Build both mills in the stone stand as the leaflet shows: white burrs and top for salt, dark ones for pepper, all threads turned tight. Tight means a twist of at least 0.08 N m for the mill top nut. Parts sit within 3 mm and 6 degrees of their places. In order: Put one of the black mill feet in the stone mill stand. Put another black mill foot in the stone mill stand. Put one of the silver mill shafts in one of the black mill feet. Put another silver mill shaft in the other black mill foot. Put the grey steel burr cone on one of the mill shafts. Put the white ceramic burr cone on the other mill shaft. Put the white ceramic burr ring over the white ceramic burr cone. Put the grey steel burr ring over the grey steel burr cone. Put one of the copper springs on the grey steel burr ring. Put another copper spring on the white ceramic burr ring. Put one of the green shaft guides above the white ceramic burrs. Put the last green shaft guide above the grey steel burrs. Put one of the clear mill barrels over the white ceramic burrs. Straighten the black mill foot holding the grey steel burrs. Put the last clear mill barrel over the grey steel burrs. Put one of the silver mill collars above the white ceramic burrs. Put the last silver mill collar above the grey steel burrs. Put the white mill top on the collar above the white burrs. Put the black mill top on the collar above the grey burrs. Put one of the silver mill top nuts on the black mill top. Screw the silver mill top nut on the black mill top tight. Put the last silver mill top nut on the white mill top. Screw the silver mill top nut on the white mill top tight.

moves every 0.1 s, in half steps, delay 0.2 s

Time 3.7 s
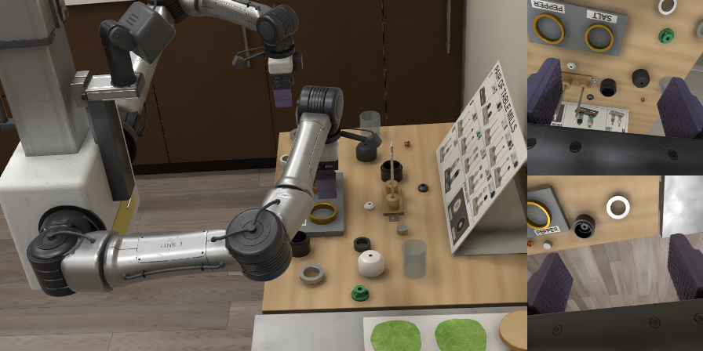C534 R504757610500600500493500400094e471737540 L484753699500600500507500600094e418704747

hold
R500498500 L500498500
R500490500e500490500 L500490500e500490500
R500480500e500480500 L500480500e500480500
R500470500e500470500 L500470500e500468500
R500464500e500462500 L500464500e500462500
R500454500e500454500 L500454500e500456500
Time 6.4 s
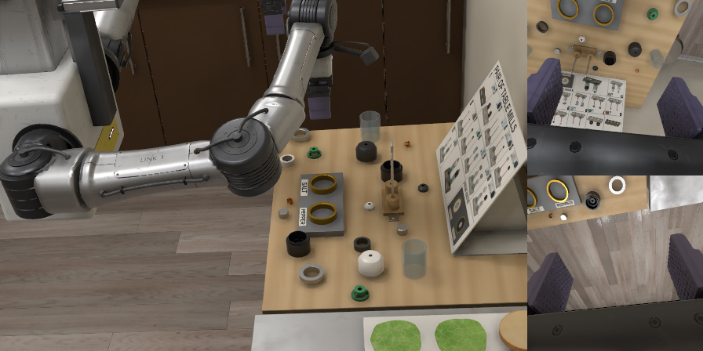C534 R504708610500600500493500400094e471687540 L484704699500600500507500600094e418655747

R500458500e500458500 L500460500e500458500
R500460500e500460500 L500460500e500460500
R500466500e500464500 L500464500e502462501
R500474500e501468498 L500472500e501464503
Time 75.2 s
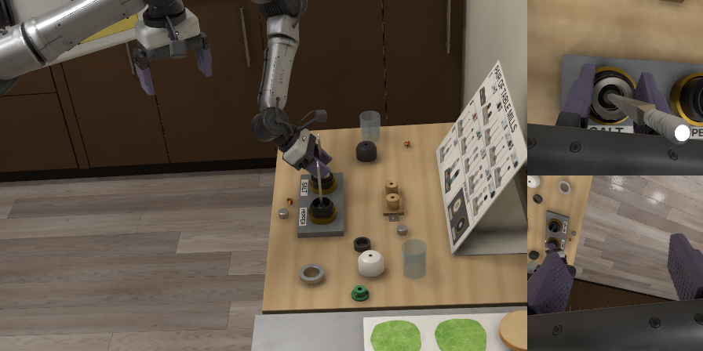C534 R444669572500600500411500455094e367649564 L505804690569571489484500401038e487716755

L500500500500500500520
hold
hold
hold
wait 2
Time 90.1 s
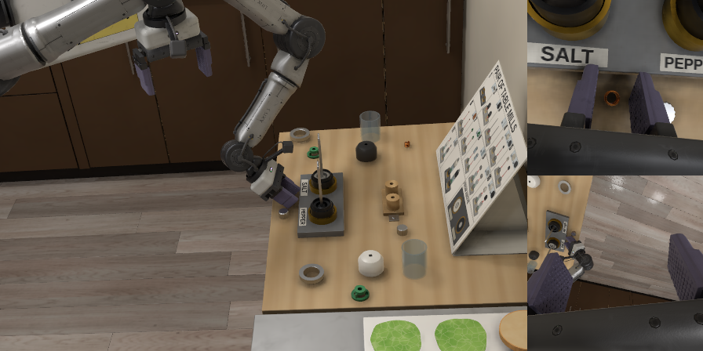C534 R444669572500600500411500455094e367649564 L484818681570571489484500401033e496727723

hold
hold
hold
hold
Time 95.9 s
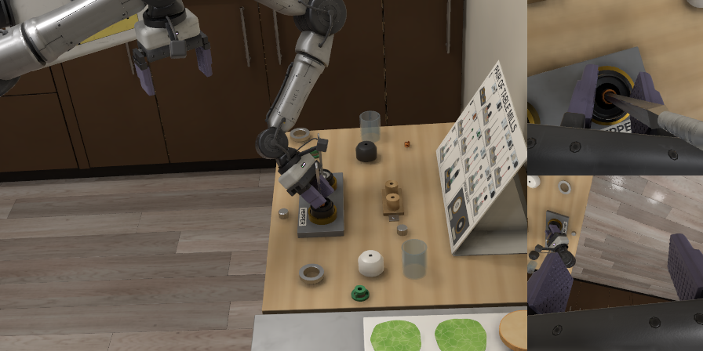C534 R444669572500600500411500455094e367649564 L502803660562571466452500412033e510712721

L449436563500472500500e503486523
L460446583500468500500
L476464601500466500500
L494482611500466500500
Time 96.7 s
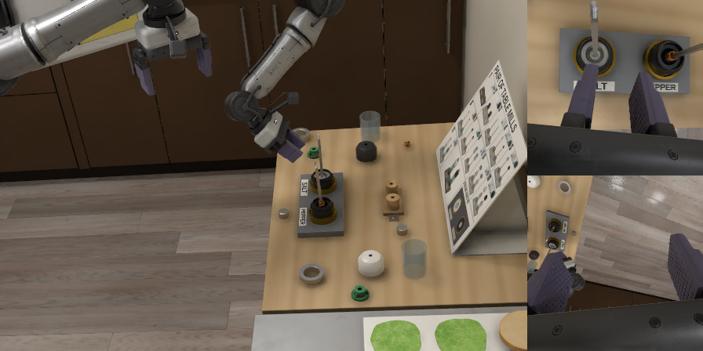C534 R444669572500600500411500455094e367649564 L491788693570571490487500401033e510704736

L557524596500468500500
L568524586500468500500
L579522573502466501500
L589522562502466501500
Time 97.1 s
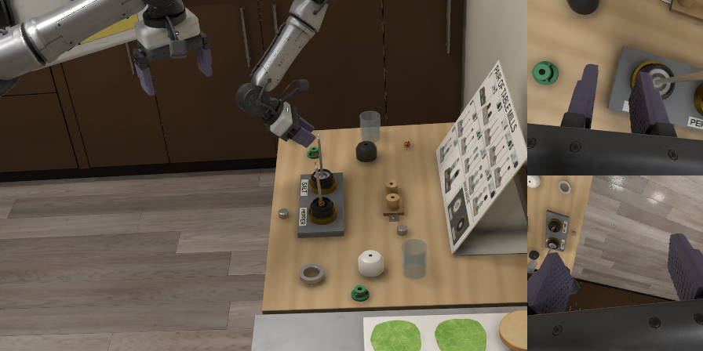C534 R444669572500600500411500455094e367649564 L500793713570571507510499400033e511697741

L595522552500468500500
L598520540500468500500
L602518531500468500500
L605518524500468500500
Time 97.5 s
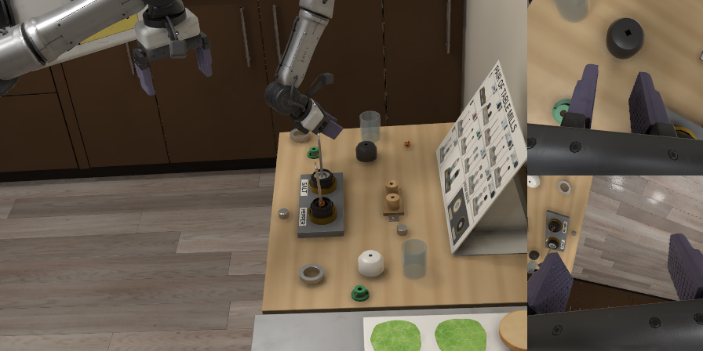C534 R444669572500600500411500455094e367649564 L519798726567571523533500406033e514691741

L605518519500468500500
L606518517500468500500
L604518516500468500500e505514474
L603518518500468500500e503526468
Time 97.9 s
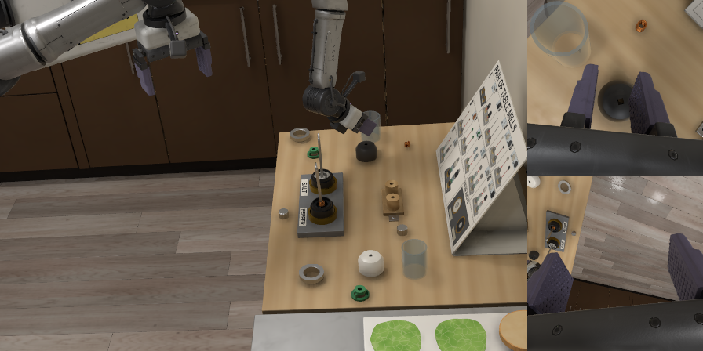C534 R444669572500600500411500455094e367649564 L540802731560570538554500416033e515692739

L591520517500472500500e495536472
L566530524500482500500
L538528523500490500500
L514516513
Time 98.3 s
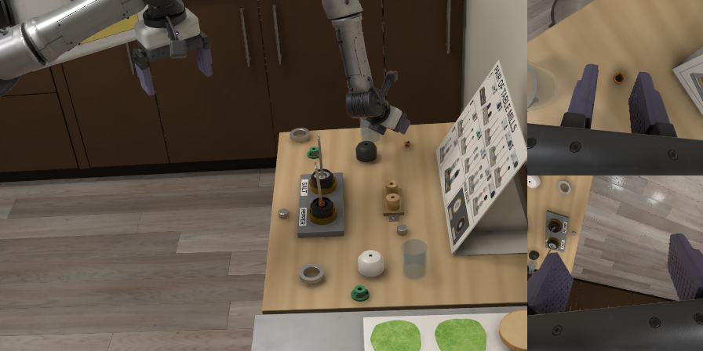C534 R444669572500600500411500455094e367649564 L561806735550571550570500429033e514699733

L504504502
hold
hold
L498518499
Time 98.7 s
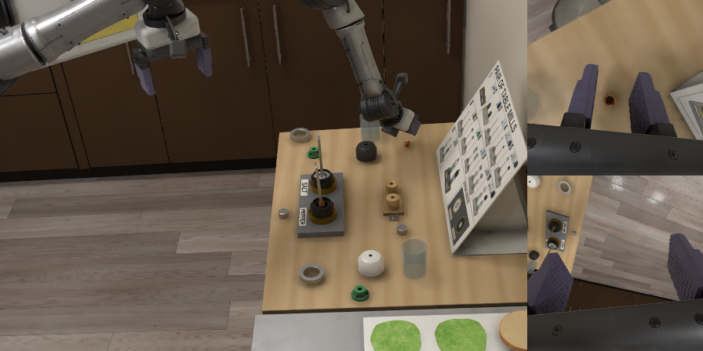C534 R444669572500600500411500455094e367649564 L564809737549571551572500431033e513702732

L499536497
L496546494
L496540494
L499522497
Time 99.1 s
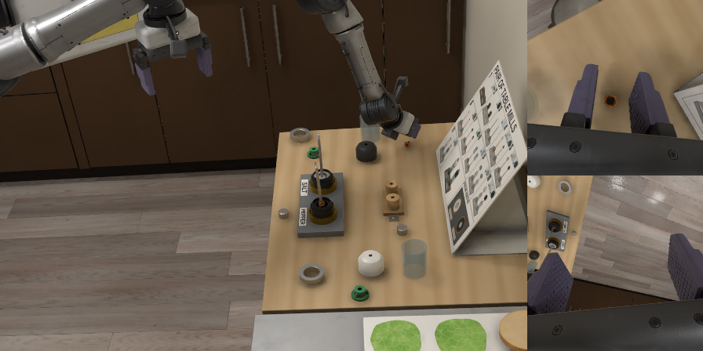C534 R444669572500600500411500455094e367649564 L564814737549571551572500431033e510708729

hold
L502500501
hold
hold
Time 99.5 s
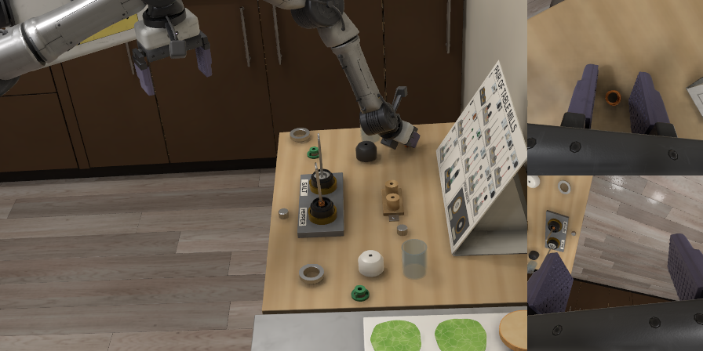C534 R444669572500600500411500455094e367649564 L563818737549571551572500431033e508711727

hold
hold
L500500500500500500474
hold
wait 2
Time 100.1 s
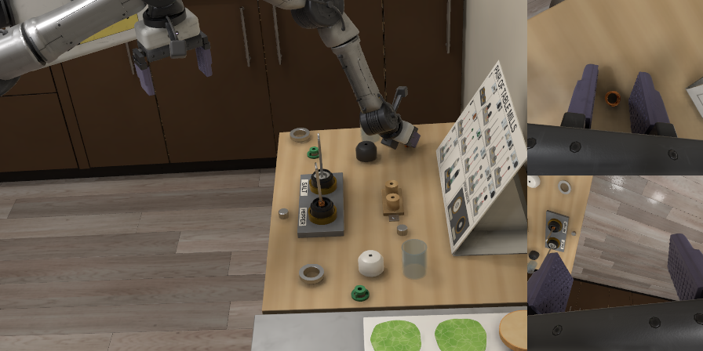C534 R444669572500600500411500455094e367649564 L563818737549571551572500431033e508711727

hold
hold
hold
hold
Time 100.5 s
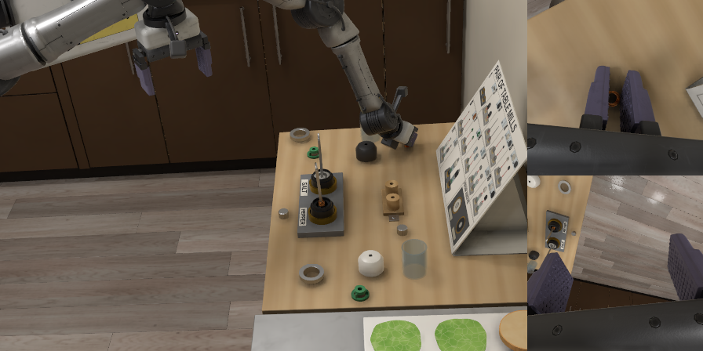C534 R444669572500600500411500455094e367649564 L563818737549571551572500431014e508711727

L496484498500502500500
L493458495500508500500
L480438485502516501500
L453434467501526503500
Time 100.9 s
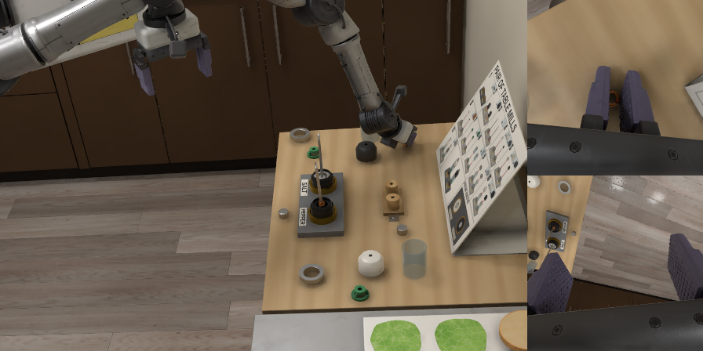C534 R444669572500600500411500455094e367649564 L562814736550570550571500429014e510707730

L427438451499534502500
L420440448500538500500
L421440446500538500500
L419440446500536500500
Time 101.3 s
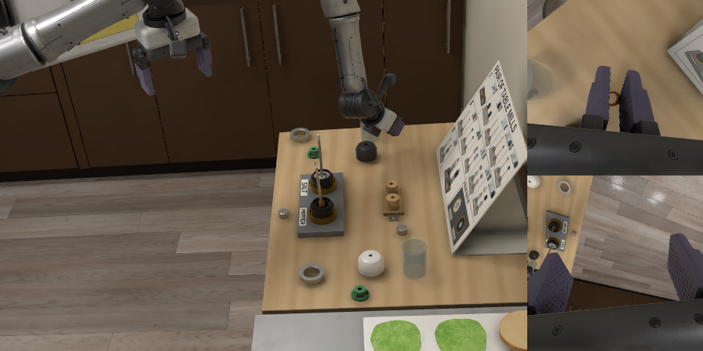C534 R444669572500600500411500455094e367649564 L550801727560571538554500416014e516691737

L419442446500536500500
L420442444500538500500
L420442444500538500500
L417442445500538500500
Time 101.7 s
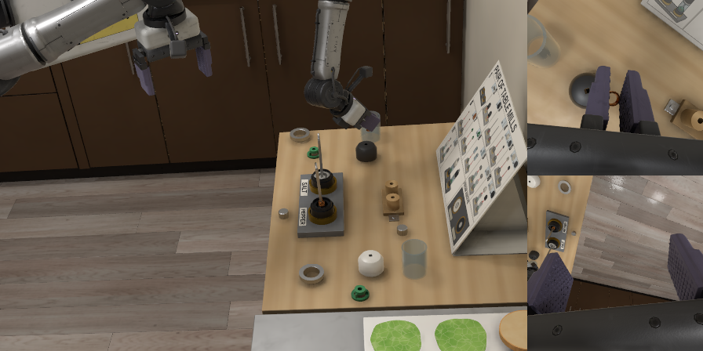C534 R444669572500600500411500455094e367649564 L534789716567571521530500405014e517683740

L417442445500538500500
L417440445500538500500
L417442445500538500500
L415442444500538500500
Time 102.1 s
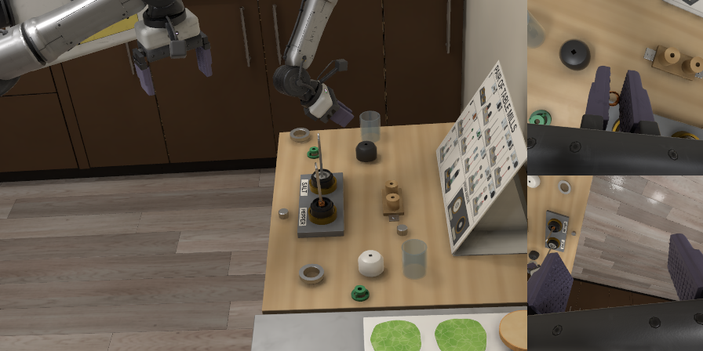C534 R444669572500600500411500455094e367649564 L517776705570571503504500400014e518679741

L423458447500534500500
L436486457500530500500
L458506471498522499500
L480506487
